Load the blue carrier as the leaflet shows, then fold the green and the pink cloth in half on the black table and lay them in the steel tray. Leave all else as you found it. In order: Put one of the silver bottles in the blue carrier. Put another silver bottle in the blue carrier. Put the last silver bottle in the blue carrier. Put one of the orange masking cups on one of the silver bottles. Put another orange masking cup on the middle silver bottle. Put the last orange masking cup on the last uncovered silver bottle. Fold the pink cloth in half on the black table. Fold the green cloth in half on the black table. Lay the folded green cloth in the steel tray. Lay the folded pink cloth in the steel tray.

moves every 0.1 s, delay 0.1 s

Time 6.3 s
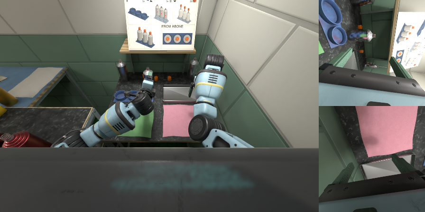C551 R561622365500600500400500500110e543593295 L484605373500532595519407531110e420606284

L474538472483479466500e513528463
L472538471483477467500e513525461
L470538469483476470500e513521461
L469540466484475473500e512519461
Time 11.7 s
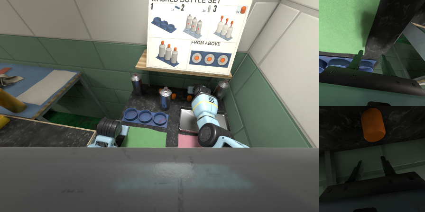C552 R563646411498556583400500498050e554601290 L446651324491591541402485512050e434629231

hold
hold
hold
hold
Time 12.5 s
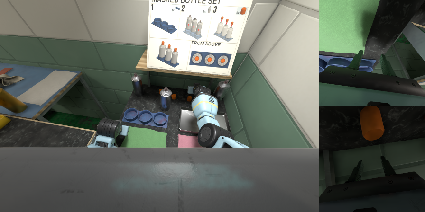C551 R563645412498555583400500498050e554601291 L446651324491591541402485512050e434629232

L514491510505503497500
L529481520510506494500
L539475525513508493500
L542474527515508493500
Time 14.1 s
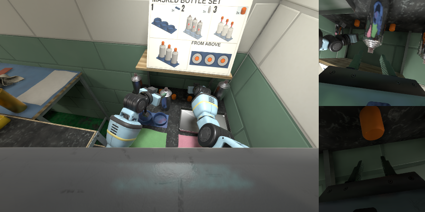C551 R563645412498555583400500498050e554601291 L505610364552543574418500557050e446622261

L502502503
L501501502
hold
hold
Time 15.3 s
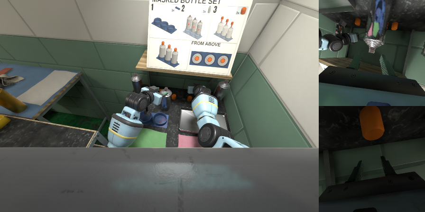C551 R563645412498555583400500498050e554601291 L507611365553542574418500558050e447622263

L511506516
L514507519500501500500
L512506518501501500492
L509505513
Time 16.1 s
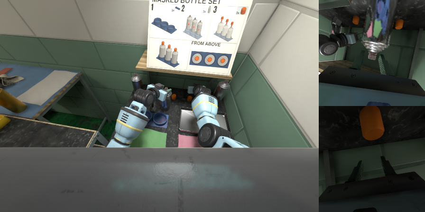C551 R563645412498555583400500498050e554601291 L514615375553542574419500559042e451617270

L500500500500500500460
L500500500500500500460
L500500500500500500460
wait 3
L500500500500500500469
hold
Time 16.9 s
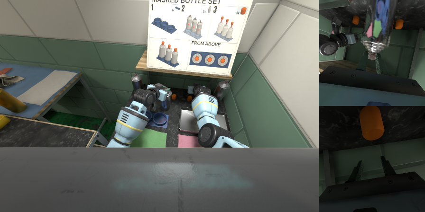C551 R563645412498555583400500498050e554601291 L514615375553542574419500559023e451617270

L500498500
L500488500
L498476499
L490471494501502500500
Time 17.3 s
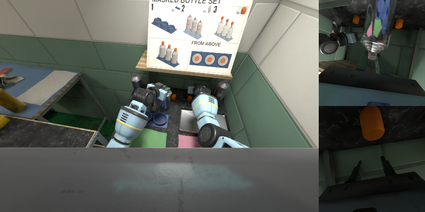C551 R563645411498555583400500498050e554601290 L513612375553542573419500559022e451617270

L480476488501504500500
L469484482e478508491
L463490477500500499500
L461495474500496500500
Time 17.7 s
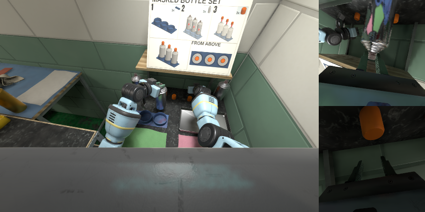C551 R563645412498555583400500498050e554601290 L503603369556542571421500561022e445618270

L462497472501493500500
L463501472501492500500
L465503474501492499500
L472503479501493499500
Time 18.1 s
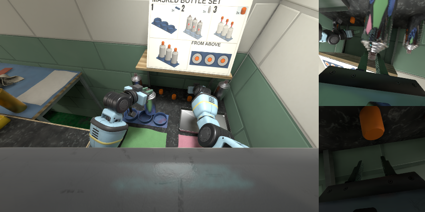C551 R563645412498555583400500498050e554601291 L487603357548543577415500553022e437624259

L479502484500495500500
L489501492
hold
L500500500
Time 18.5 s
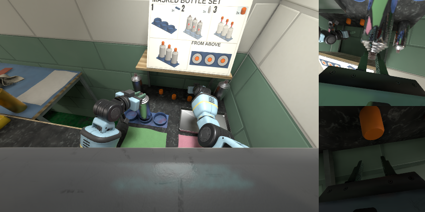C551 R563645412498555583400500498050e554601291 L480603352544542579412500548022e433626251

hold
L500501499
L500508499
L500516500
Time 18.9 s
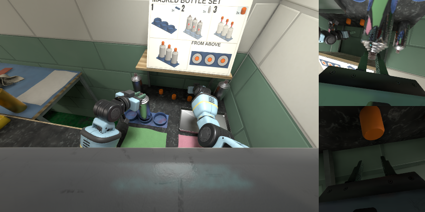C551 R563645412498555583400500498050e554601291 L480604352544542579412500548022e433626250

L500518500
L500517499
L500513499
L500510499
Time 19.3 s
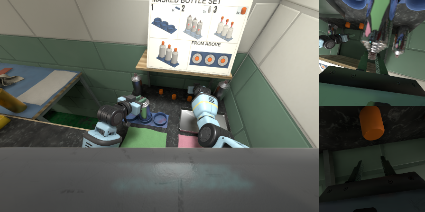C551 R563645412498555583400500498050e554601291 L480612352544542579412500548022e432627246

hold
L500502500
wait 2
R500499500 L500499500500500500500
hold
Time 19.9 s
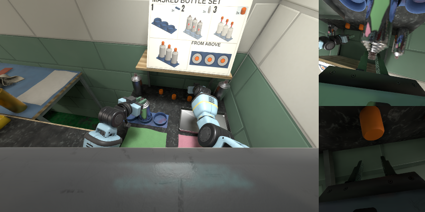C551 R563645412498555583400500498050e554601291 L480613352544542579412500548022e432627245

hold
hold
R500499501
hold
hold
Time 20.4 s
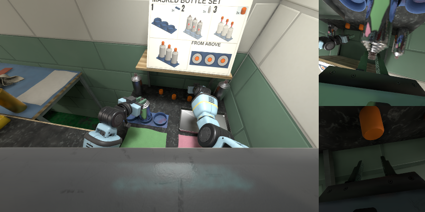C551 R563645412498555583400500498050e554601291 L480613352544542579412500548022e432627245

hold
L500499500500500500524
L500500500
hold
hold
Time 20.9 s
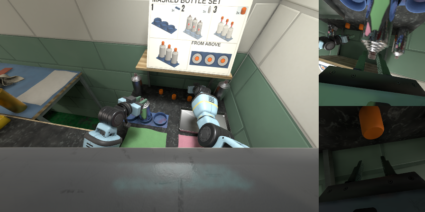C551 R563645412498555583400500498050e554601291 L480613352544542580412500548038e432627245

hold
L497495494
L493485486500500500504
L488482493501498500500
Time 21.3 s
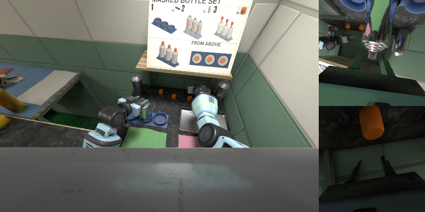C551 R563645412498555583400500498050e554601291 L479612351544542579412500548046e431627244

L485486512501495500500
R500500500 L484493530501493500500
L485499542502492499500
L485503546503491499500
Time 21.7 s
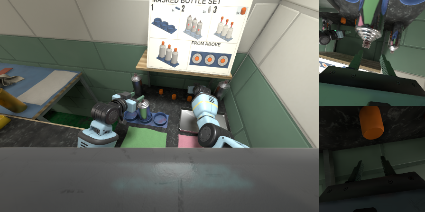C551 R563645412498555583400500498050e554601291 L473607355539541583410500543050e431626249

L485503547502491499500
L485503546502492499500
L484503546502495499500
L483505545502497500500
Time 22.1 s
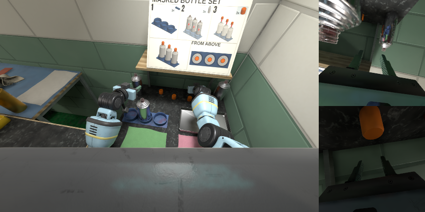C551 R563645412498555583400500498050e553601291 L467608375529538588405500531050e434623261

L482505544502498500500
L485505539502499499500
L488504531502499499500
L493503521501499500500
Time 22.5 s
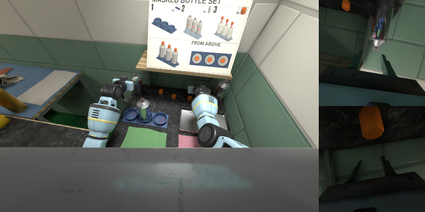C551 R563645412498555583400500498050e554601291 L460610394527535590404500528050e432617273

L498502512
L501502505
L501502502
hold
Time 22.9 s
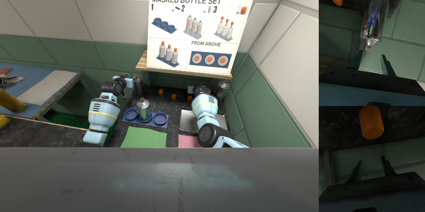C551 R563645412498555583400500498050e553601291 L458611400526534590404500527050e432614278

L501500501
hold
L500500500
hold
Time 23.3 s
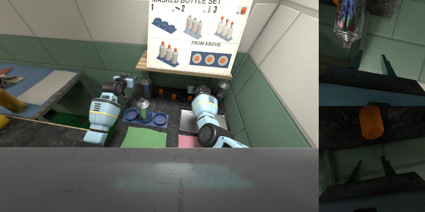C551 R563645412498555583400500498050e554601291 L459611401526534590404500527050e432613278

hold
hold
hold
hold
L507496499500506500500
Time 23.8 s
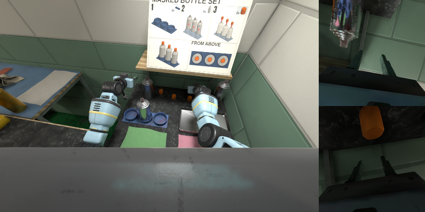C551 R563645412498555583400500498050e553601291 L459611401526534590404500527050e432613278

L516493498501512499500
L524493495501516499500e485493507
L529496491501518499500e486494506
L525499487502519499500e482495503
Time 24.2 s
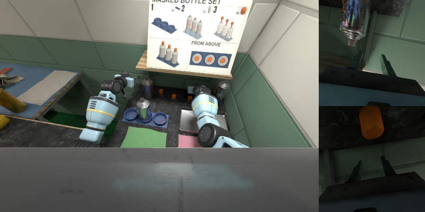C551 R563645412498555583400500498050e554601291 L465609400539533586409500542050e427611280

L517504485503518498500e480496499
L510506485503515498500
L506505488502512498500
L505503494501507499500
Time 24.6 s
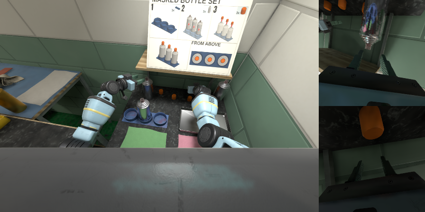C551 R563645412498555583400500498050e553601291 L473610394561529574423500563050e420610280

L504502501
L503501503
L502501502
hold
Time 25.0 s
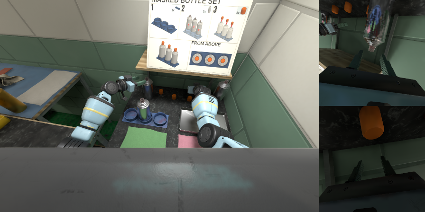C551 R563645412498555583400500498050e553601290 L475611393565528571427500568050e419609280

hold
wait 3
L500499501
hold
hold
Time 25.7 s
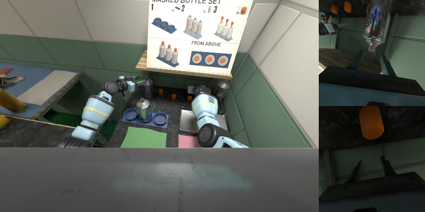C551 R563645412498555583400500498050e553601291 L475611393565528571427500568050e419609281

hold
L507503507500501500500
L514506514
L517506517
L516506516500500500492
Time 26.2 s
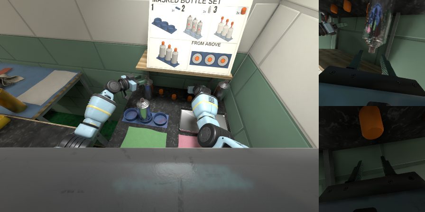C551 R563645412498555583400500498050e554601291 L478612396566527570427500569050e423607284

L512505512
L508504508
L503502504
hold
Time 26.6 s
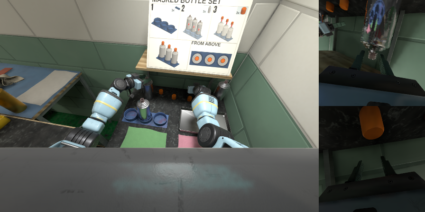C551 R563645412498555583400500498050e553601291 L483614402566527570427500569042e428604288

L500500500
L500500500500500500460
L500500500500500500460
L500500500500500500472
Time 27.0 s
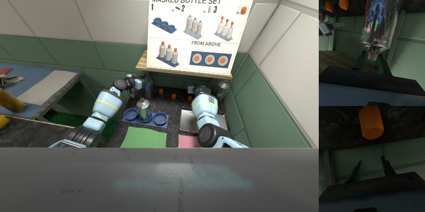C551 R563645412498555583400500498050e553601291 L484614402566527570427500569028e429604289

hold
L499499500
L494492500500498500500
L488485499500496500500
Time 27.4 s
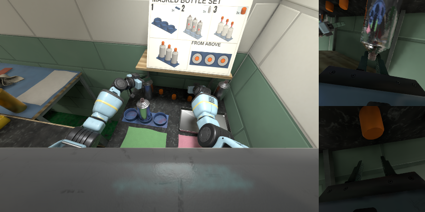C551 R563645411498555583400500498050e553601290 L483614402566528570427500568022e428604289

L480483492500491500500
L475487482500486500500
L479484473501484500500e501528466
L485478467501483499500e516529463
